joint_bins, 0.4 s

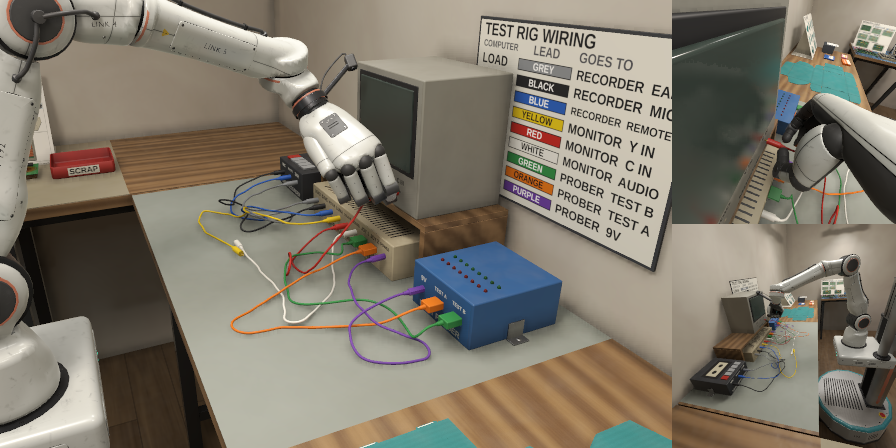R joints -18 15 95 -69 80 112, 693 35 145, 43 1 -90, -1 -100 -2, 2, tips 24 50 154, 25 84 157, 9 61 105, -14 58 93, -30 56 84. Torso joints 404. Base. Camera 213 -801 519, 39 83 -40, 91 -42 0

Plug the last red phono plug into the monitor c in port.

128 127 129 129 129 126 3 128 128 128 128 128 128 128 128 128 128 128 128 128 128 128 128 128 128 128
